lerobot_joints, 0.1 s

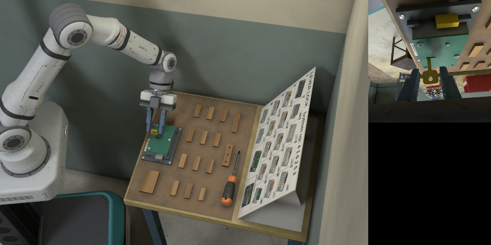R joints -23 39 108 -34 70 -26, 485 56 74, -22 -67 -71, 95 -32 0, 31. Torso joints 516. Base. Camera 645 -918 1544, -4 56 -83, 100 -6 -8
{"j1.pos": -23.3, "j2.pos": 39.1, "j3.pos": 107.6, "j4.pos": -33.9, "j5.pos": 70.2, "j6.pos": -25.7, "grip.pos": 28, "t1.pos": 516.3, "forward.pos": 0.0, "left.pos": 0.0, "turn_left.pos": 0.0}

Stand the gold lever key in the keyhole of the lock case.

{"j1.pos": -23.3, "j2.pos": 39.0, "j3.pos": 107.6, "j4.pos": -33.9, "j5.pos": 70.2, "j6.pos": -25.7, "grip.pos": 33, "t1.pos": 516.3, "forward.pos": 0.0, "left.pos": 0.0, "turn_left.pos": 0.0}
